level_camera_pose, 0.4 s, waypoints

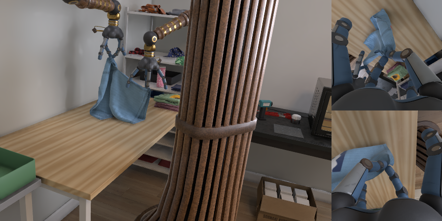R -75 423 1695, 0 100 0, 16 0 -99, 0, tips 0 -12 178, 115 0 177, 0 6 174, -116 0 177. L -303 273 1781, 0 100 0, -89 0 46, 0, tips 0 11 177, 116 0 177, 0 -7 174, -128 0 172. Base. Camera 1427, 3 32 95, 100 -9 0
R481606674500600500516500401000t500500500i500500500m500500500r500500500 L424568695500600500411500546000t500500500i500500500m500500500r500500500 B500500500

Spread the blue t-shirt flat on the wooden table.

R480606674500600500516500401000t500520487i501500500m500477483 L424566695500600500418500557000t500481487m500524483r499500499
